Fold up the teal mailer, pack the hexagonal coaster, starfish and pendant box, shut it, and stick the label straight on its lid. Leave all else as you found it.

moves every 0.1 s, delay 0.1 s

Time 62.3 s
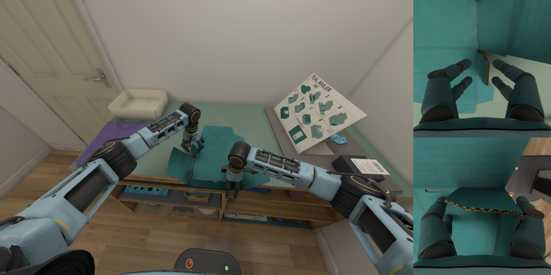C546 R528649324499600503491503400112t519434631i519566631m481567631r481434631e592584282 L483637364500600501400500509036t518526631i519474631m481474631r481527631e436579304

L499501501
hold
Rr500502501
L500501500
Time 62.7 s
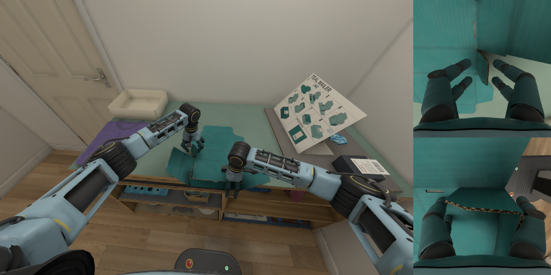C546 R528649324500600503490503401112t518434631i519566631m481565631r481434631e592584282 L483637364500600501400500509036t518526631i519474631m481474631r481527631e435579304

Rt500504501 L500501500
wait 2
R501508499m500500501 Lm500509501r500492501
Lm500517495r500483495
Rr500502502 Lm500517495r500483495
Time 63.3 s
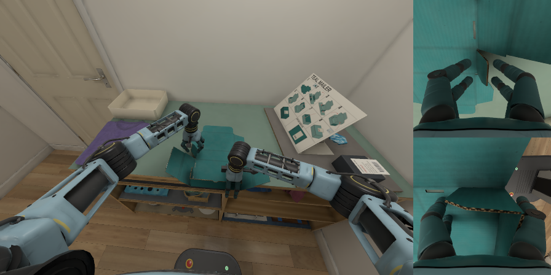C546 R528649324500600503491503400112t518434631i519566631m481566631r481434631e592584282 L482638364500600501400500509036t518526631i519474631m481477632r481524632e435579304

Lm500516494r500484494
Lm500515493r500485493
Lm500515492r500485492
Rt500504502 Lm500515492r500485492
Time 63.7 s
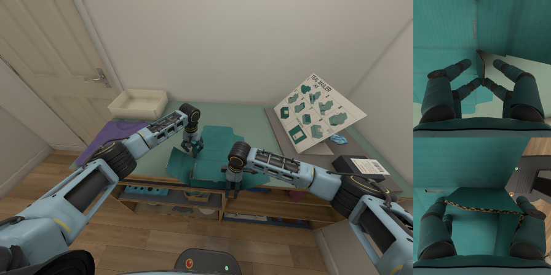C546 R528649324499600503491503400112t518434631i519566631m481567631r481434632e592584282 L482638364500600500400500509036t518526631i519474631m481492626r481508626e435579304

Rr500503501 Lm500515492
Lr500486492
Lm500514492
Rm500498500r500503500
Ri500500501m500497500
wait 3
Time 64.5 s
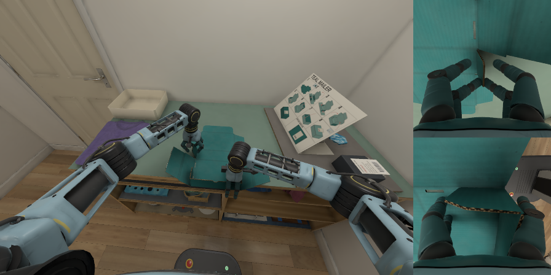C546 R528649324500600503490503401112t519434631i519568631m481564631r481434631e592584282 L483638364500600500400500509036t518526631i519474631m481493626r481507626e435579304

Rt500505501i500497501
Rm500501500 L499499500
hold
Ri500497501r500503502
hold
Rm500500501
hold
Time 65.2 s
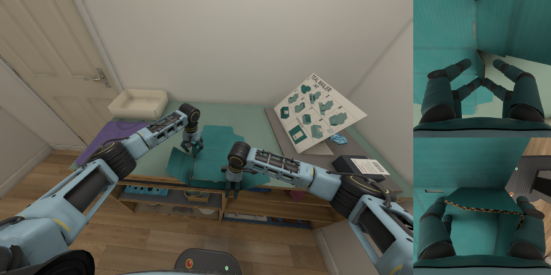C546 R528649324500600503491503400112t519434631i519566631m481566631r481434631e592584282 L482637364500600500400500509036t518526631i519474631m481493626r481507626e435579304

hold
L507497497
L514494492500501500500
Rt500505503m500498501 L517492487
L514492482
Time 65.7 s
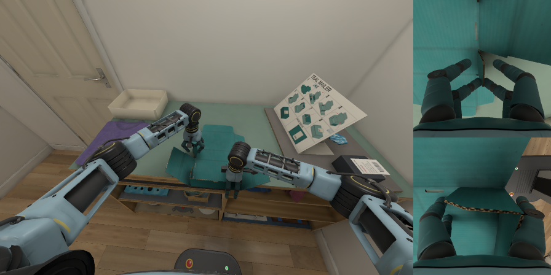C546 R528649324499600503491503400112t519434631i519566631m481567631r481433631e592584282 L484637363500600500400500509036t518526631i519474631m481493626r481507626e436579304

Ri500499500r500504501 L507492477
Rm500497501 L502493474e482504496
Rr500504501 L498495472
L496499471
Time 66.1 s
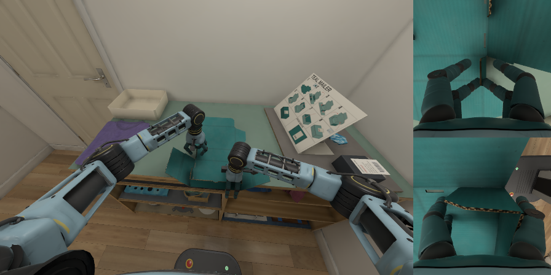C546 R528649324499600504491504400112t519434632i519565631m481567631r481434631e592584281 L487634357500600501400500510036t518526631i519474631m481493626r481507626e433581303

Rt500505501 L495503470
L494506471
L493511472
L493514474
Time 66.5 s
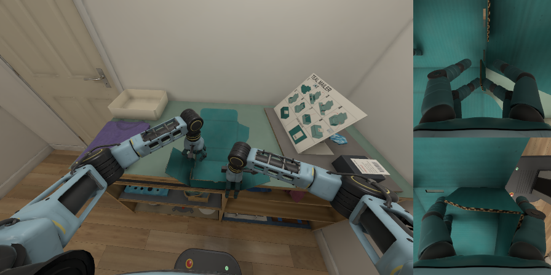C546 R528649324499600504491504400112t519434631i519565631m481566631r481434631e592584282 L486634348500600502400500510036t518526631i519474631m481493626r481506625e425583300

Ri500500501r500503502 L494518476
Ri500500501 L495520478
Ri500500501m500498500 L497517485
Ri500499500
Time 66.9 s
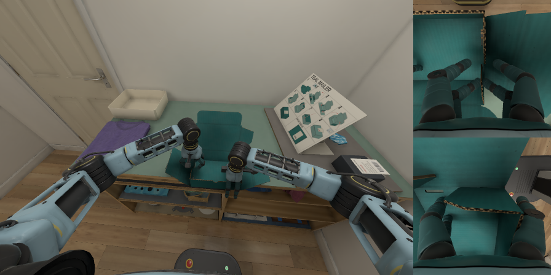C546 R528649324499600503491503400112t519434631i519566631m481566631r481434631e592584282 L484638340501600502400500510036t518526631i519474631m481493626r481506625e420586297

hold
Rt500505502
hold
Rm500500501r500504501
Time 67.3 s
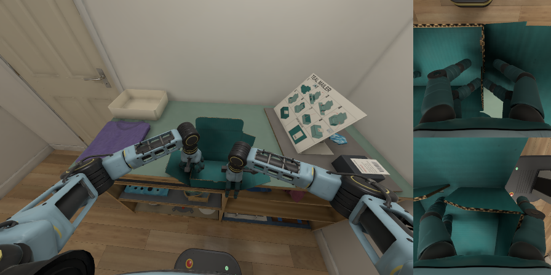C546 R528649324499600503491503400112t519434631i519566631m481565631r481434631e592584282 L484640338500600501400500510036t518526631i519474631m481493626r481506625e419587296

Rm500501500 Lt500485500i500508501
Lt500479496i500517495
Lt500477494
Lt500477490i500516494
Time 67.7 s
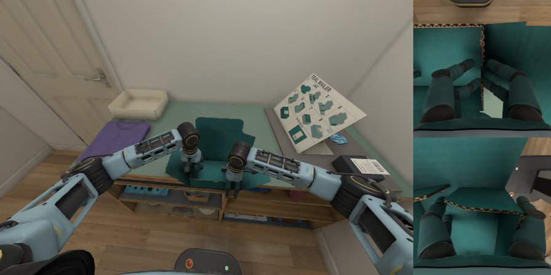C546 R528649324499600503491503400112t519434631i519566631m481566631r481434631e592584282 L484640338500600501400500510011t518511629i519483630m481493626r481506625e419587296

Lt500478488i500515493
Lt501478486i500515492
Rm500499501 Lt501478483i500516492
Lt501478481
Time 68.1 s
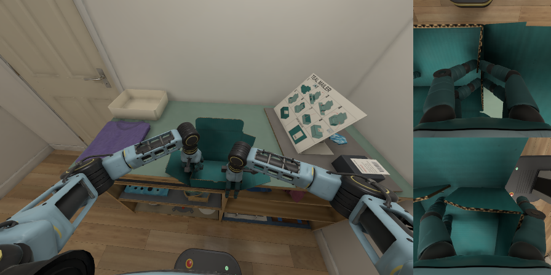C546 R528649324499600503491503400112t519434631i519566631m481566631r481434631e592584282 L484640338500600501400500510000t518499625i519486628m481493626r481506625e419587296

hold
Rm500498501
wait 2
R501505499t500514500m500499500r500513500
R501501498t500513500
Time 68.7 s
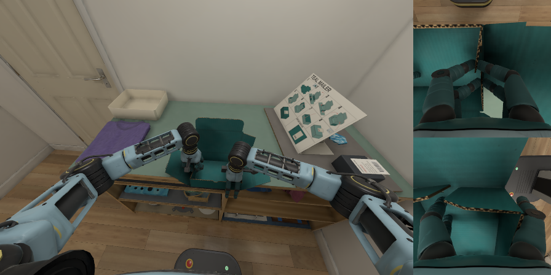C546 R528649324499600503491503400112t519434631i519566631m481567631r481434631e592584282 L484640338501600501401500510000t519497624i519484628m481493626r481506625e419587296

R501491497t500513500
R501479497t500514500r500513500
R501463497497501500500t500514500r500513500
R501451497498503500500t500513500r500513500
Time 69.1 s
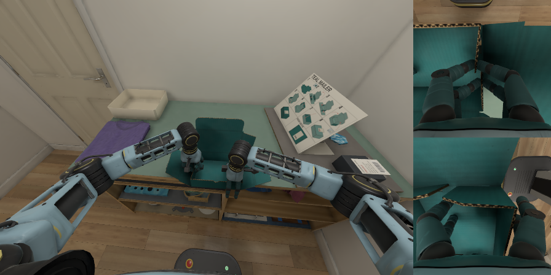C546 R528647323499600502491501400102t519448631i519566631m481566631r481446631e592583281 L484640337501600501401501510000t519497623i519484628m481493626r481506625e419587295

R505446499500508502500t500513500r500513500
R509448499501515504500t500512500r500513500
R515456499502525506500t500505500r500512500
R519464498503533508500t500505500r500505500
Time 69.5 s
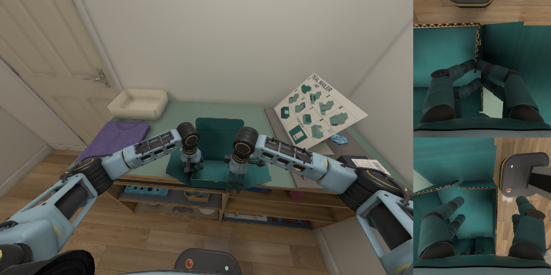C546 R529630323497600502483501401086t519464631i519566631m481566631r481461631e596578282 L484640337501600501401501510000t519496623i519483628m481493626r481506625e419587295

R523470497504539510500r500505500
R525473496505541511500t500512498i500480505m500480505r500516497
R527477496505542511500t500501500i500495500m500495500r500502500e532491471
R530481495504542512500i500490499m500489499
